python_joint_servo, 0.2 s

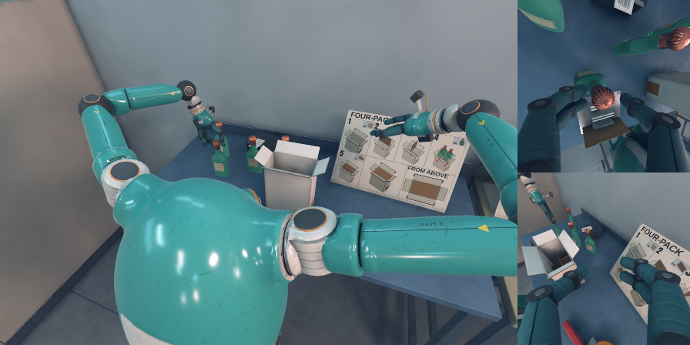R joints 92 110 -73 102 -27 54 -144, 471 -334 1203, 48 70 -53, 82 -57 0, 46, tips 0 -32 145, 12 31 146, -12 31 146. L joints 99 82 -86 98 -60 70 -63, 479 262 1025, 4 -34 -94, -10 -94 34, 46, tips 0 32 146, 12 -31 147, -12 -31 147. Torso joints 476. Base. Camera -282 -277 1624, 69 32 -64, 38 -92 -5
right.servo_j([1.609, 1.921, -1.280, 1.779, -0.478, 0.940, -2.514])
right.gripper.move(0.046)
right.move_thumb(0.000, -0.032, 0.145)
right.move_index(0.012, 0.031, 0.146)
right.move_middle(-0.012, 0.031, 0.146)
left.servo_j([1.734, 1.432, -1.507, 1.718, -1.053, 1.223, -1.099])
left.gripper.move(0.046)
left.move_thumb(0.000, 0.032, 0.146)
left.move_index(0.012, -0.031, 0.147)
left.move_middle(-0.012, -0.031, 0.147)
torso.move(0.476)
base.move(0.000, 0.000, 0.000)

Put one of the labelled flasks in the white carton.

right.move_thumb(0.000, -0.031, 0.145)
right.move_index(0.012, 0.031, 0.147)
right.move_middle(-0.012, 0.031, 0.147)
left.gripper.move(0.036)
left.move_thumb(0.000, 0.027, 0.146)
left.move_index(0.012, -0.026, 0.147)
left.move_middle(-0.012, -0.025, 0.147)
